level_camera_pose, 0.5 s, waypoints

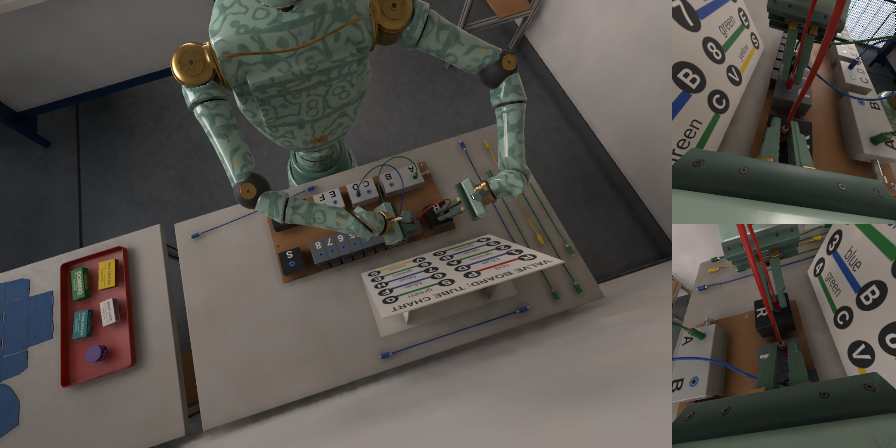R 161 905 311, 72 66 22, 28 1 -96, 12. L 253 913 340, -79 57 -23, -29 -1 96, 12. Base. Camera 1801, -7 94 33, 100 7 0
R540726328572566522528501404012 L563728335421557477471499596012 B500500500

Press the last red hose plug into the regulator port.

R540729328571567522528501404000 L563729335422559477471499596000
